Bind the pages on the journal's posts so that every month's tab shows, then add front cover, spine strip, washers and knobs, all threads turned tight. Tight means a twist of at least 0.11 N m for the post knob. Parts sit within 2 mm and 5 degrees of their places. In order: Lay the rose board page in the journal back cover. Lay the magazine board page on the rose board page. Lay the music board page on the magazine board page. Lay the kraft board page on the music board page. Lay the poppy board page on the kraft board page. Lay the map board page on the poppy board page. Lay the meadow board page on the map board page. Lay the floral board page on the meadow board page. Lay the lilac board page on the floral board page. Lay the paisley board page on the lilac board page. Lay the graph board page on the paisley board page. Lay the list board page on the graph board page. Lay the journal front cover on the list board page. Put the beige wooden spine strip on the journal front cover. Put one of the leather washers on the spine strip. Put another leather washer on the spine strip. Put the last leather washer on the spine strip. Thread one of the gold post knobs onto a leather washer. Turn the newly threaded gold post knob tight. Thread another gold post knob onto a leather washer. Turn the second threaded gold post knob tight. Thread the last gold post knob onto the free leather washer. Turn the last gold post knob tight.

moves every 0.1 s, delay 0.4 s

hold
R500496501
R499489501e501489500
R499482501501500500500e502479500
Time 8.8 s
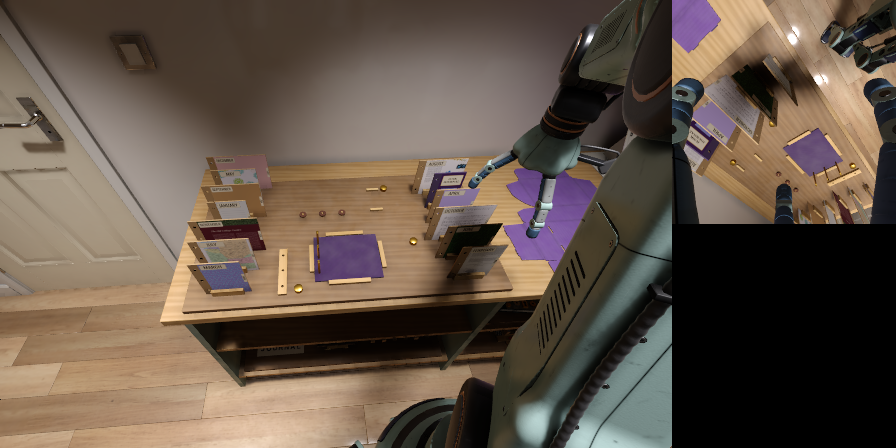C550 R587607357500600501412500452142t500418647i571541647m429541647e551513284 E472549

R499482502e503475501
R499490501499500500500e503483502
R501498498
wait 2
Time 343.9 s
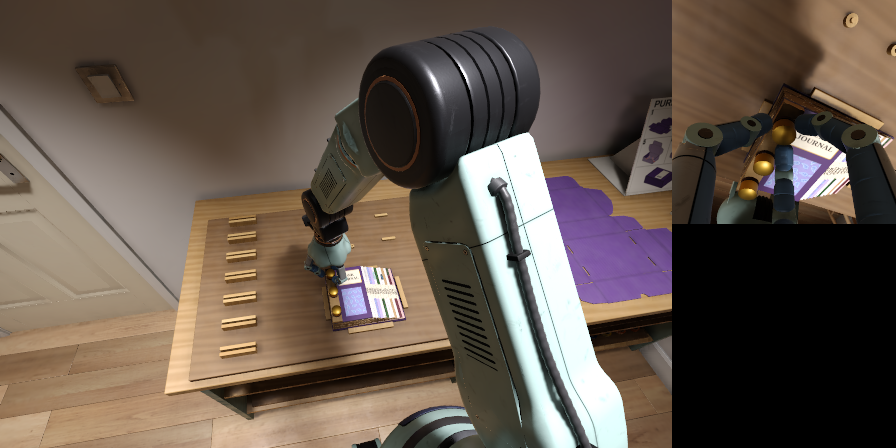C552 R497671346500600500598500520024t500479646i517510646m482510647e522536305 E491552

R500500500500444500500
R500500500500444500500
R500500500499444500500
R500500500499444500500
R500500500500444500500
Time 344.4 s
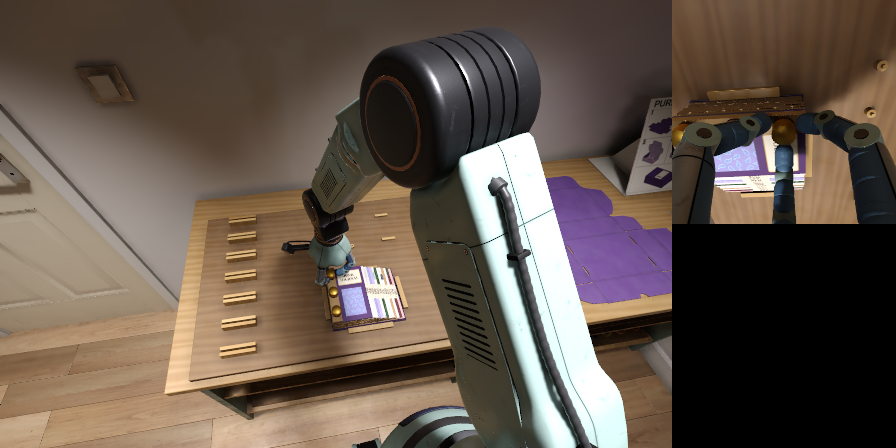C552 R497671346500600500532500595027t500479646i519511646m481511647e522536304 E491552

R500500500500444500500
R500500500499443500500
R500500500499444500500
R500500500499444501500
R500500500500444501500
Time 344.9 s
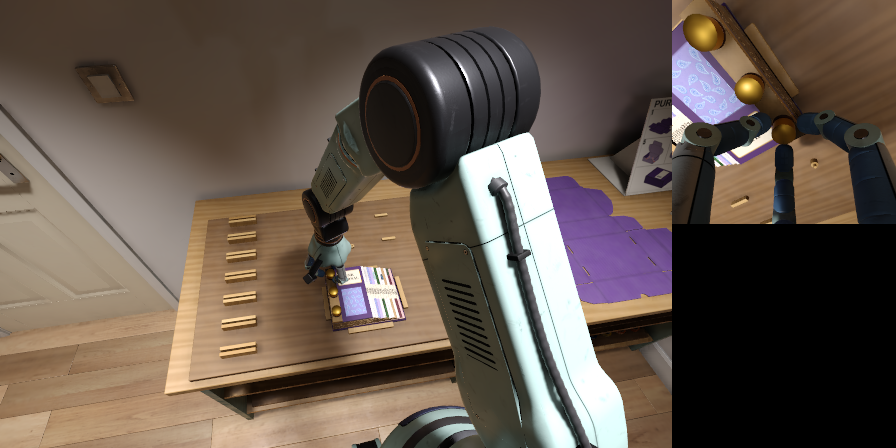C552 R497671346500600500435500576027t500479646i519511646m481511647e522536304 E491552

R500500500500444500500
R500500500500443500500
R500500500500443500500
R500501500500444500500
R500501500499444500500
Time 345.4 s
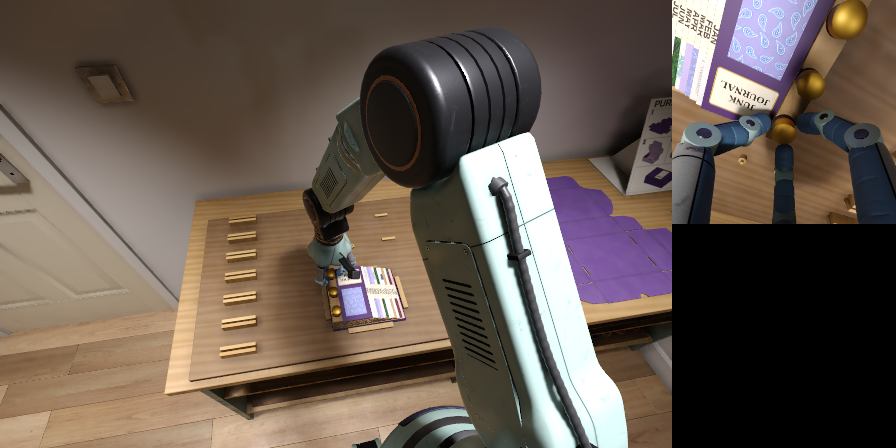C552 R497671346500600500402500481027t500479646i519511646m481511647e522536304 E491552

R500501500499443500500
R500500500500446500500
R500500500500452501500
R500500500500471500500
R500500500500489500500
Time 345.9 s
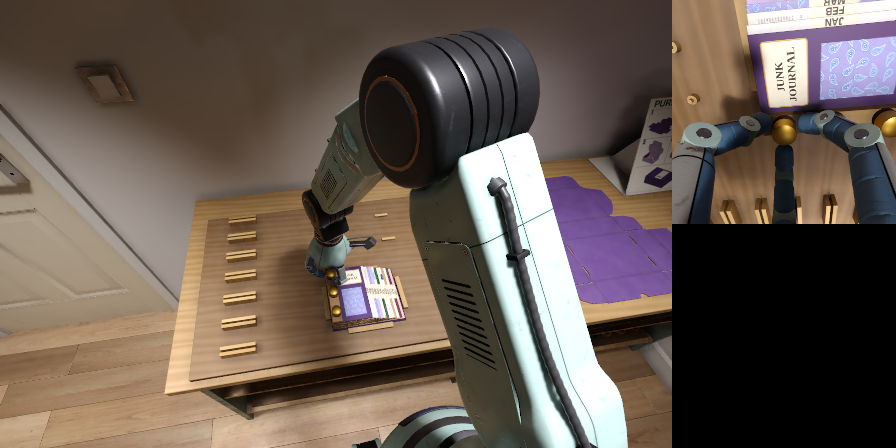C552 R497671346500600500467500406027t500479646i519511646m481511647e522537305 E491552

hold
hold
R500500500500506500500t500505500i497498500m504497500
R500500500500513500500
R500500500500523500500t500505500i497498500m504497500
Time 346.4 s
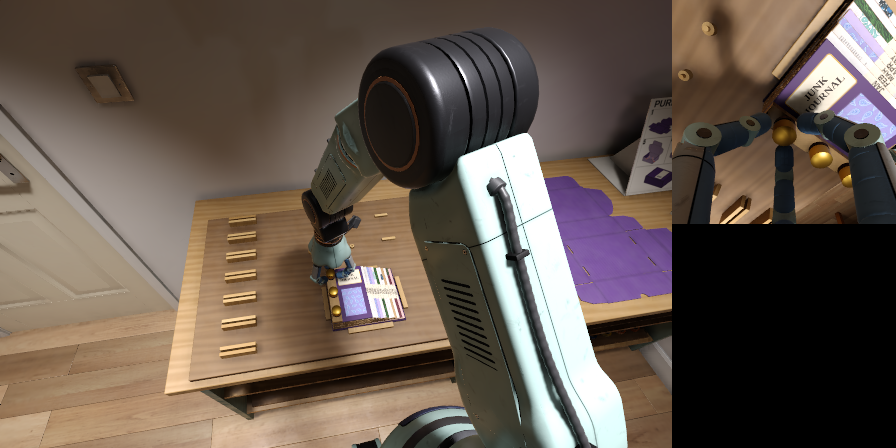C552 R497671346500600500533500405027t500479646i519511646m481511647e522536305 E491552

R500501500500534500500i497498500m505497500
R500501500500544500500t500499500i496498500m501500500
R500500500500551499500t500504498i496498498m504498497
R500500500500555499500t500509496i491495495m509494494
R500500500501557500500t500513494i486493492m514490491
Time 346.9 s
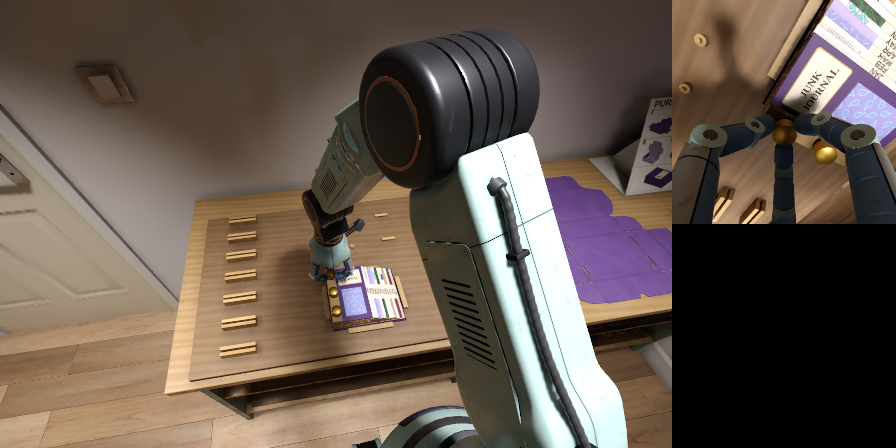C552 R497671346500600500514500401020t500483647i516510646m484509647e522536305 E491552

R500499500501557500500
R500499500500555500500
R499499500500557500500i486495493m513490492
R499499500500557499500
R500499500501556499500
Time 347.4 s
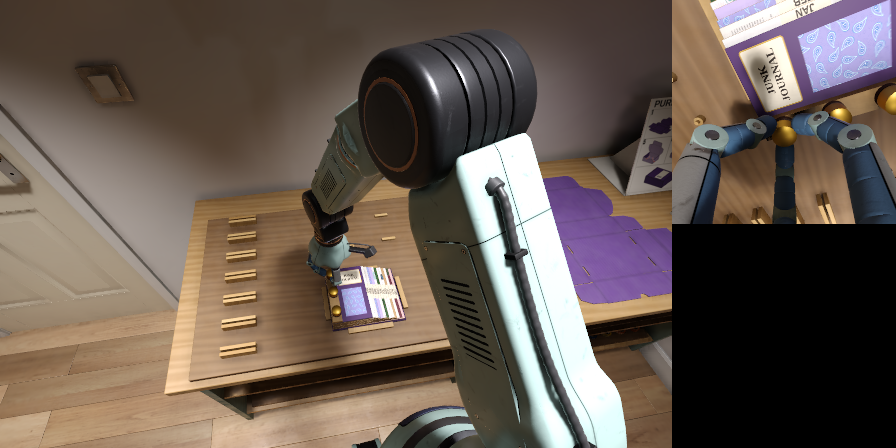C552 R497672346500600500428500431016t500484646i515507646m486509646e522537305 E491552

R500499500501556500500
R500499501501556500500
R500499501500556500500
R500499500500555500500
R500499500501557500500
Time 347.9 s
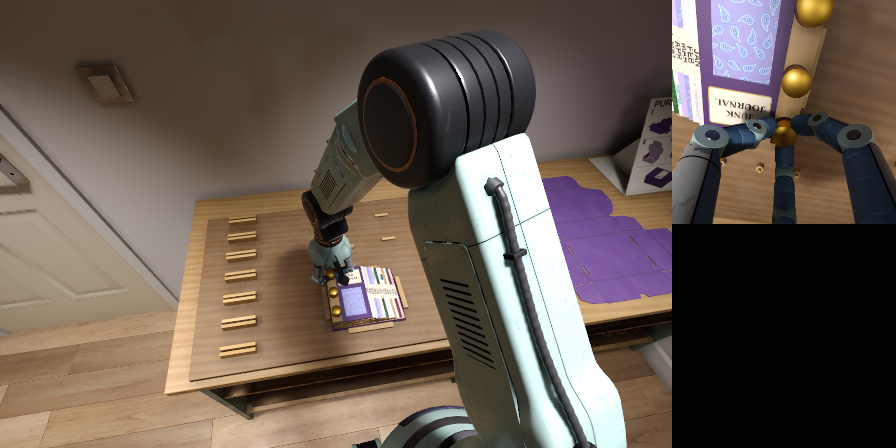C552 R497672346501600500404501527016t500484646i515507646m486508646e522537305 E491552

R500499500501557500500
R500499500500556500500
R500499500500556500500i486496493m513489492
R500499500500556499500
R500499500500556499500
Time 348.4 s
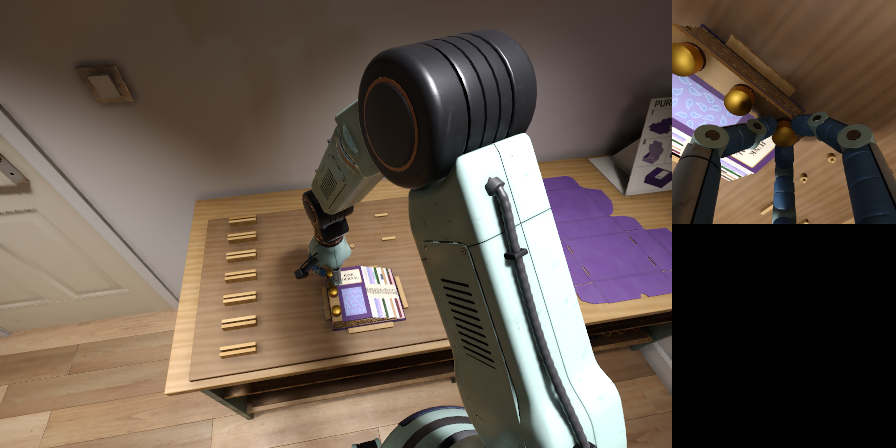C552 R497672346500600500475500597016t500484646i514507646m486508646e522537305 E491552

R500499500501556500500
R500499499501556500500
R500499499500557500500
R500499499500557499500
R500499500500556499500
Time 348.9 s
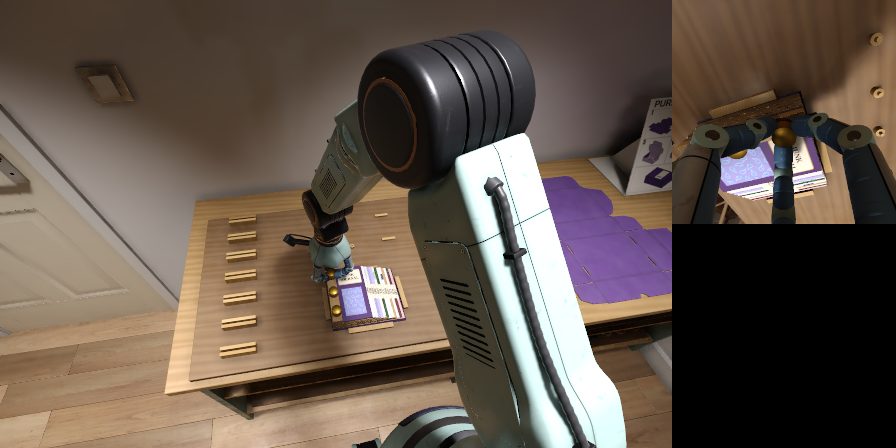C552 R497672346500600499571500570016t500485646i514508645m485508646e522537305 E491552

R500499500501556500500
R500499499501553500500
R500499499500535500500
R500499500500516499500
R500499500500505499500
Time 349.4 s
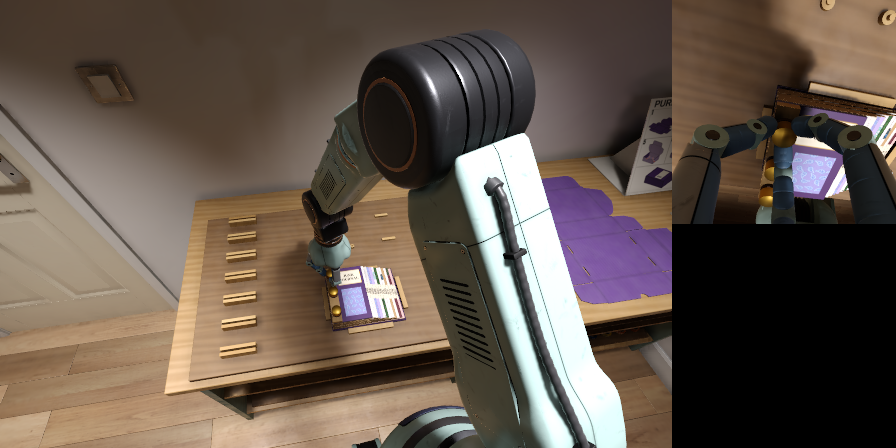C552 R497672346500600499597500474016t500485646i514508645m485507646e522537305 E491552

R500499499500501500500t500509496i490495495m512492494
Rt500507497i492496496m510493495
hold
R500499500500499500500t500506497i493497497m508495496
R500499500500493500500t500502499i498499499m503498499
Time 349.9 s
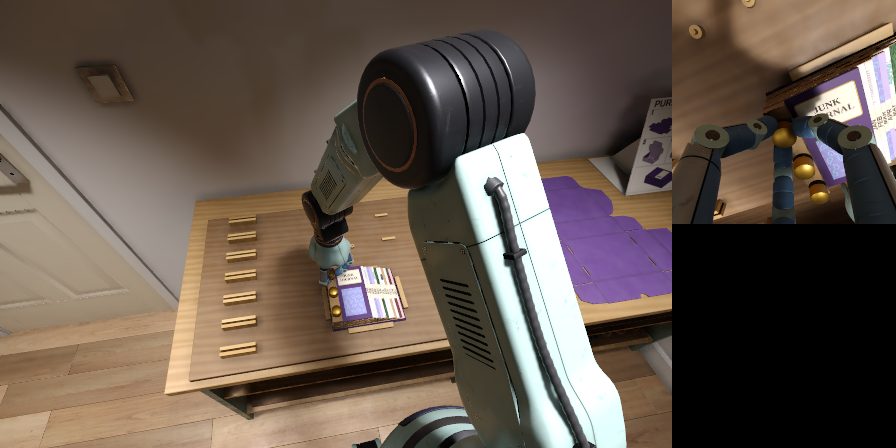C552 R497672346501600500569499427016t500485646i513509645m485507646e522537305 E491552

R500499500500485500500t500499500i501500500m499500500
R500499500500472500500t500497500i503501500m497502500
R500499500499459500500t500497500i503502500
R500499500499451500500
R500499500500447501500t500498500i501501500m498501500
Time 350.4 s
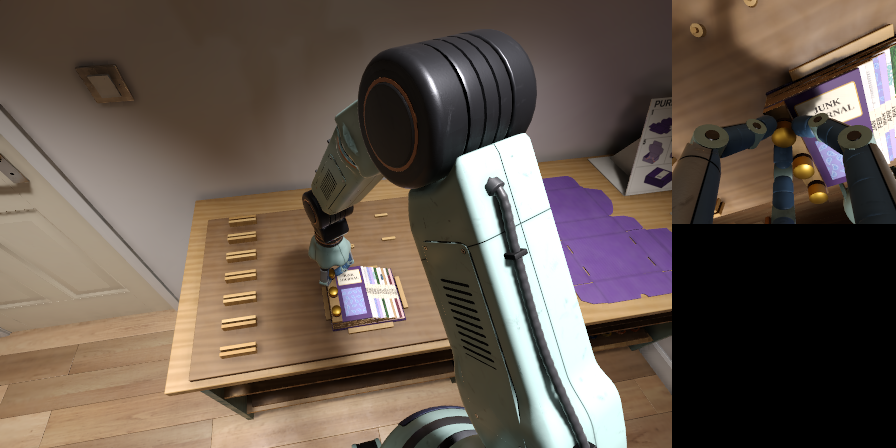C552 R497672346500600500572500430017t500484646i514509646m485508647e522537305 E491552

R500499500500444501500t500498500i501500500m499501500
R500499500500444500500m499501500
R500500500499444500500i501500501m500501500
R500500500499444500500i501500501
R500500500500443500500
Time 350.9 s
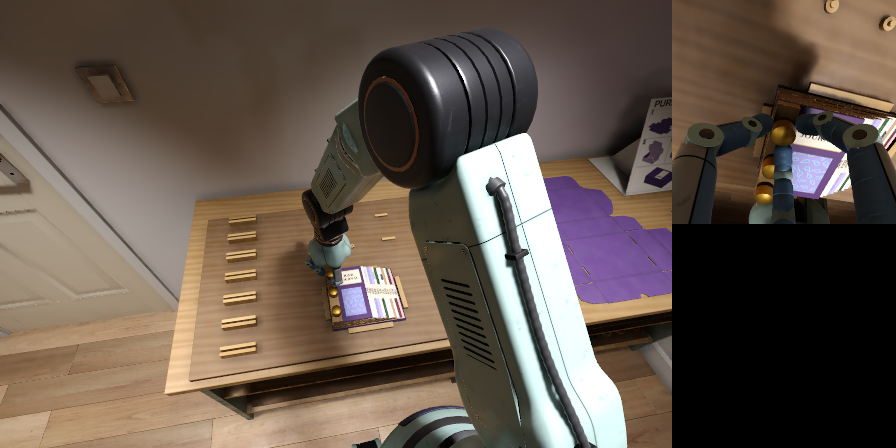C552 R497671346500600500600500499025t500480647i517511646m482509647e522537305 E491552

R500500500500445501500
R500500500499445501500
R500500500499444500500
R500500500500443500500
R500500500500444500500
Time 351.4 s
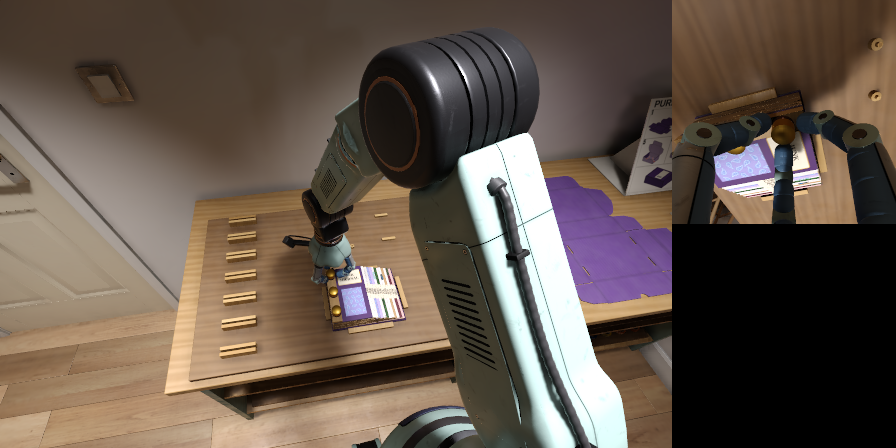C552 R497671346501600500550500586027t500478647i519511647m481511647e522536304 E491552

R500500500499444500500
R500500500499444500500
R500500500500443500500
R500500500500444500500
R499500500499443500500
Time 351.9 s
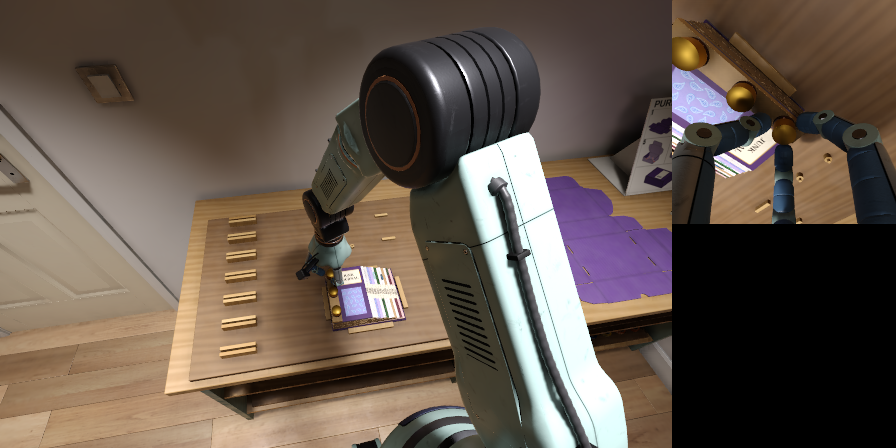C552 R497671346500600500451500587027t500478647i519511647m481511647e522536305 E491552

R500500500499444500500
R500500500500444501500
R500501500500443501500
R500501500500444500500
R500501500500444500500
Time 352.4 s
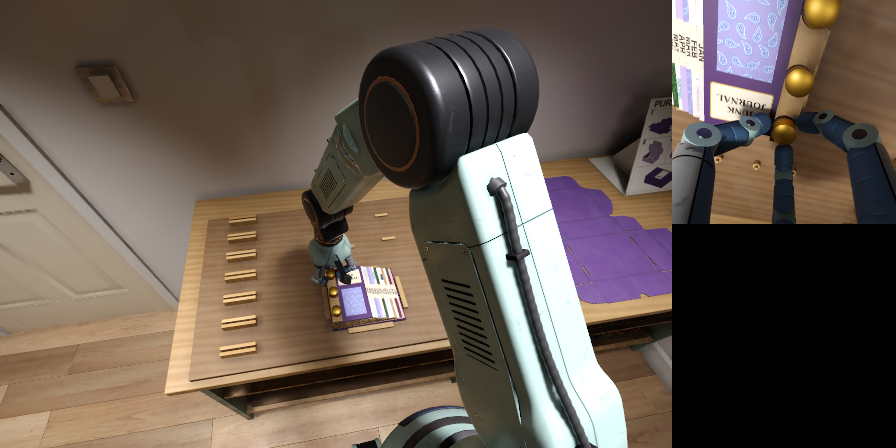C552 R497671346501600500400501502027t500478647i519511647m481511647e522537305 E491552

R500500500499445500500
R500500500499449500500
R500501500500468500500
R500501500500488500500
R500500500500498500500
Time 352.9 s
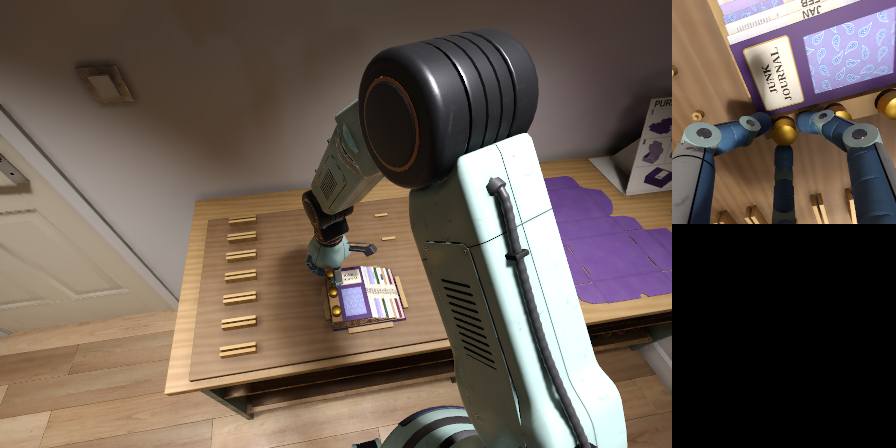C552 R497672346500600500448500414027t500478647i519511647m481511647e522537305 E491552

hold
R500500500500501500500t500505500i495497500m505497500
R500500500500506500500
R500500500500513500500t500505500i495497500m505497500
R500500500500523500500t500505500i499500499m505497499
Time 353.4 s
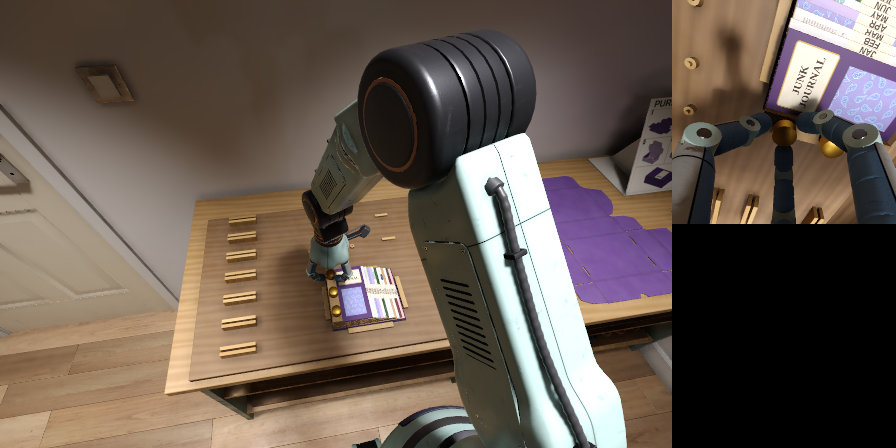C552 R497672346500600500495500400027t500478647i519511647m481511647e522537305 E491552

R500500500500533500500t500504498i493497497m506497497
R500500500501544500500t500510495i485492492m513492492
R500500500501553499500t500512493i482491490m515489490
R500500500500555500500t500513493i481490489m516488489
R500499500500555500500t500514492i480490488m517487488
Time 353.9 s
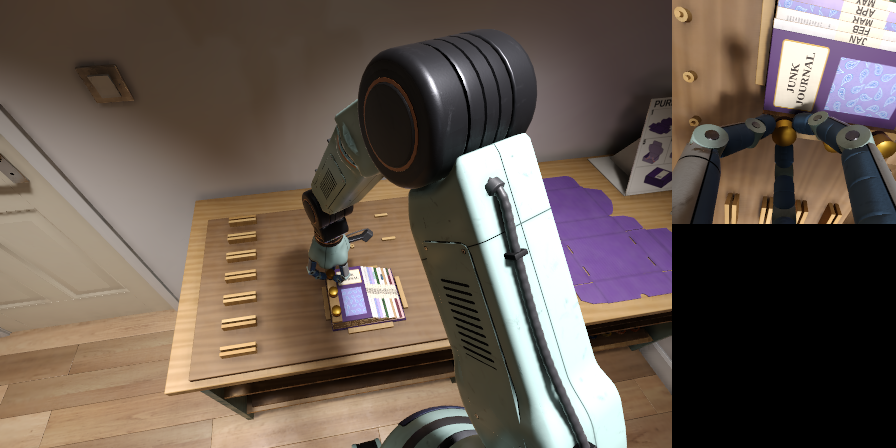C552 R497672346500600500476500403019t500483647i516508648m485509647e522537305 E491552

R500499500500556500500t500516491i479489486m519487487
R500499500501556499500
R500499500501556499500i479489487
R500498500500556500500i480489487m518486487
R501499500500556500500
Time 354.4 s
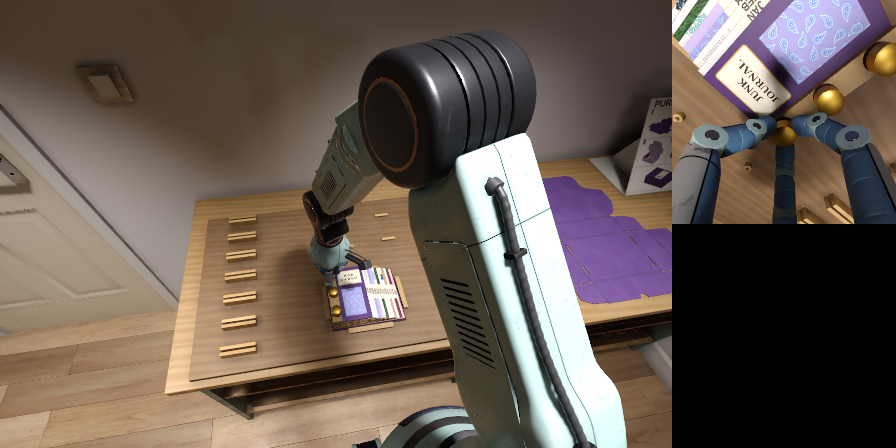C552 R497672346500600500407500462015t500484646i514508646m487508646e522537305 E491552

R500499500500556500500
R500499500500555500500
R500498500501554500500
R500498499501546499500t500514493i483491490m515488490
R500499499500535500500t500511495i485494493m510488493
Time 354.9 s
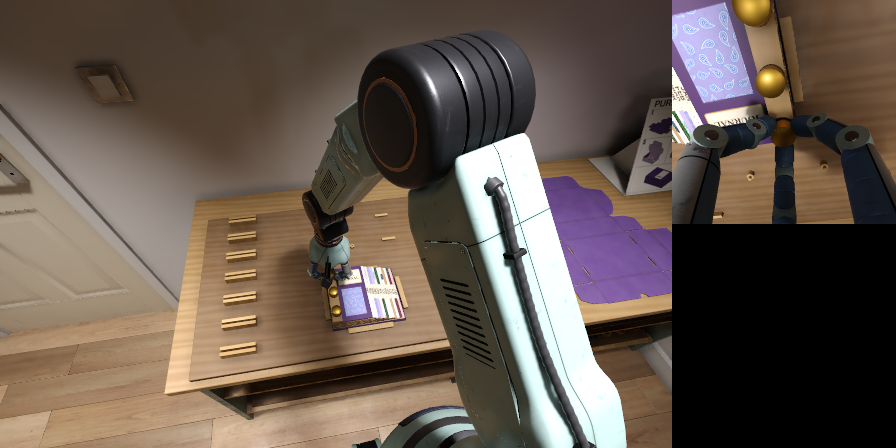C552 R497672346500600500421500562015t500484646i513508646m487508646e522537305 E491552

R499499500500530500500t500513493i482494491m512485491
R499499500500529500500t500515492i478494488m513483489
R499499500500522500500t500517491i476494487m516483488
R500499500500514500500i477496488m517482487
R500499500500511500500i477498489m517481487
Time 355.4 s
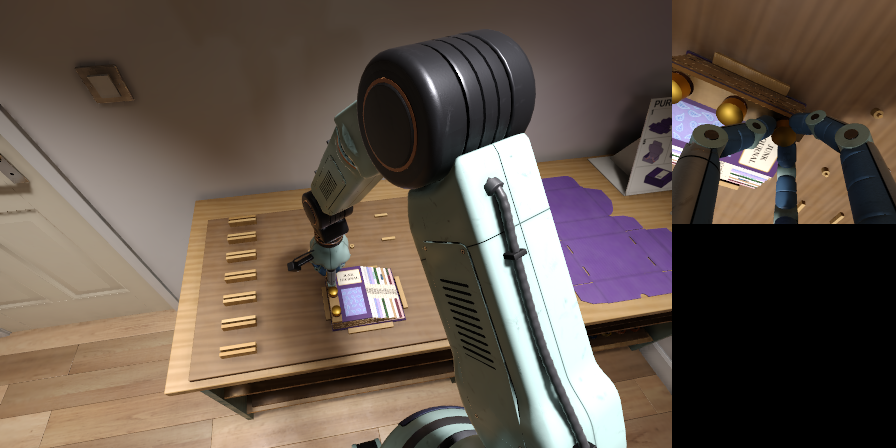C552 R497672346500600500497500600016t500484646i515505646m488510646e522537305 E491552

R500498500500510500500i477499489m516480487
R500498500500510500500
R500499500500510500500i476501488m515479486
R500499500500510500500
R500500500500500500500i476502488m515478486
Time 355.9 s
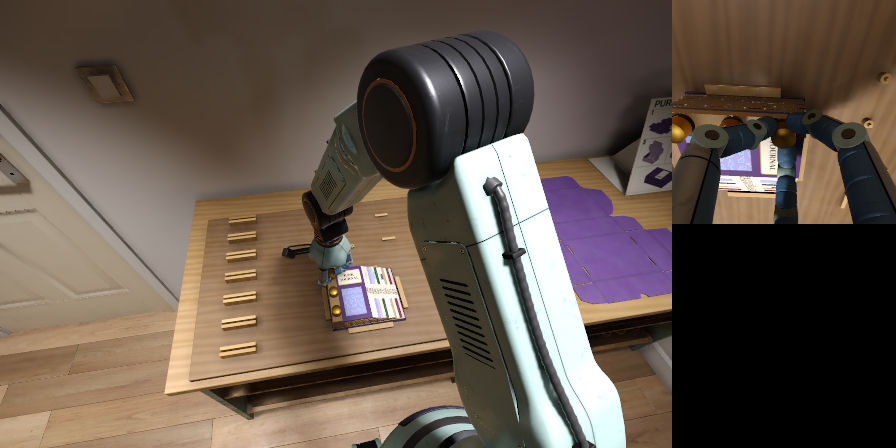C552 R497672346500600500533500594014t500485646i514502645m488510646e522537305 E491552

hold
Ri475503489m515477486
hold
hold
Rt500514493i478499489m517483487
